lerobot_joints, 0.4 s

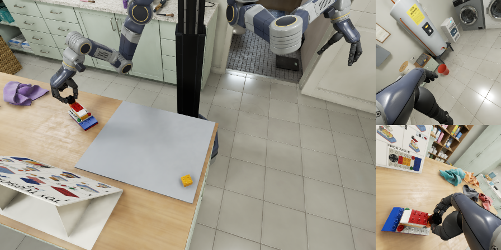R joints 82 30 -47 114 8 -99 29, 371 -498 100, 3 0 -100, 53 -84 2, 24, tips 14 27 124, 24 65 125, 6 66 125, -11 43 56, -22 42 51. L joints 22 99 73 106 -67 -95 -73, 242 589 261, 0 0 -100, -62 -78 -1, 96, tips 15 12 123, 21 -106 124, 4 -106 125, -13 -107 122, -28 -104 102. Torso joints 588. Base. Camera 1008 10 702, -65 0 -76, -3 100 2
{"right_j1.pos": 82.1, "right_j2.pos": 30.5, "right_j3.pos": -46.6, "right_j4.pos": 113.6, "right_j5.pos": 8.0, "right_j6.pos": -98.8, "right_j7.pos": 29.5, "right_grip.pos": 25, "right_thumb_x.pos": 14.4, "right_thumb_y.pos": 26.7, "right_thumb_z.pos": 124.2, "right_index_x.pos": 23.8, "right_index_y.pos": 65.5, "right_index_z.pos": 125.5, "right_middle_x.pos": 6.3, "right_middle_y.pos": 65.9, "right_middle_z.pos": 124.8, "right_ring_x.pos": -10.5, "right_ring_y.pos": 42.5, "right_ring_z.pos": 55.9, "right_little_x.pos": -22.0, "right_little_y.pos": 41.8, "right_little_z.pos": 51.1, "left_j1.pos": 21.6, "left_j2.pos": 99.3, "left_j3.pos": 72.6, "left_j4.pos": 106.4, "left_j5.pos": -67.4, "left_j6.pos": -94.9, "left_j7.pos": -73.4, "left_grip.pos": 100, "left_thumb_x.pos": 15.1, "left_thumb_y.pos": 12.0, "left_thumb_z.pos": 123.1, "left_index_x.pos": 21.1, "left_index_y.pos": -105.7, "left_index_z.pos": 124.2, "left_middle_x.pos": 4.0, "left_middle_y.pos": -106.2, "left_middle_z.pos": 125.3, "left_ring_x.pos": -12.5, "left_ring_y.pos": -106.9, "left_ring_z.pos": 121.5, "left_little_x.pos": -28.1, "left_little_y.pos": -104.4, "left_little_z.pos": 102.2, "t1.pos": 588.1, "forward.pos": 0.0, "left.pos": 0.0, "turn_left.pos": 0.0}

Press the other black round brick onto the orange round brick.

{"right_j1.pos": 82.4, "right_j2.pos": 29.3, "right_j3.pos": -47.1, "right_j4.pos": 113.5, "right_j5.pos": 7.1, "right_j6.pos": -97.8, "right_j7.pos": 29.2, "right_grip.pos": 9, "right_thumb_x.pos": 16.8, "right_thumb_y.pos": 50.6, "right_thumb_z.pos": 116.3, "right_index_x.pos": 21.8, "right_index_y.pos": 52.7, "right_index_z.pos": 121.4, "right_middle_x.pos": 6.0, "right_middle_y.pos": 56.0, "right_middle_z.pos": 120.8, "right_ring_x.pos": -10.7, "right_ring_y.pos": 42.7, "right_ring_z.pos": 55.5, "right_little_x.pos": -21.6, "right_little_y.pos": 41.9, "right_little_z.pos": 51.2, "left_j1.pos": 21.6, "left_j2.pos": 99.3, "left_j3.pos": 72.6, "left_j4.pos": 106.4, "left_j5.pos": -67.4, "left_j6.pos": -94.9, "left_j7.pos": -73.4, "left_grip.pos": 100, "left_thumb_x.pos": 15.1, "left_thumb_y.pos": 12.0, "left_thumb_z.pos": 123.1, "left_index_x.pos": 21.1, "left_index_y.pos": -105.7, "left_index_z.pos": 124.2, "left_middle_x.pos": 4.0, "left_middle_y.pos": -106.2, "left_middle_z.pos": 125.3, "left_ring_x.pos": -12.5, "left_ring_y.pos": -106.9, "left_ring_z.pos": 121.5, "left_little_x.pos": -28.1, "left_little_y.pos": -104.4, "left_little_z.pos": 102.2, "t1.pos": 588.1, "forward.pos": 0.0, "left.pos": 0.0, "turn_left.pos": 0.0}
